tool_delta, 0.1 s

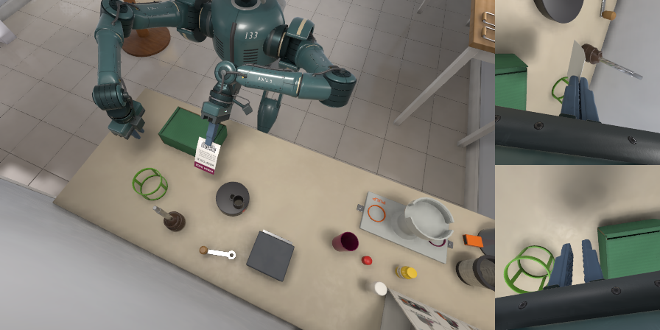R -364 674 423, -9 99 11, 34 -7 94, 14. L -111 628 365, -30 70 -65, -29 -71 -64, 0. Base. Camera 1612, 1 91 41, 100 -1 0

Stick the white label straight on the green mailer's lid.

R500500500 L453480483500500500504
